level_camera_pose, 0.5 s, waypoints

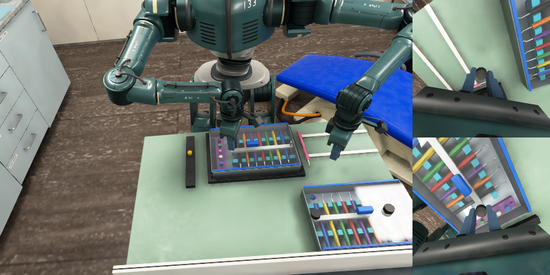R 28 731 664, 1 100 0, -32 0 -95, 24. L 338 725 596, 0 100 0, -59 0 -81, 24. Base. Camera 1647, -6 72 69, 100 8 0
R507683416501600500468500405024 L584681399500600500441500419024 B500500500

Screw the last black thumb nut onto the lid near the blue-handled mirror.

R507683416501600500468500405000 L560676415499600500471500404001
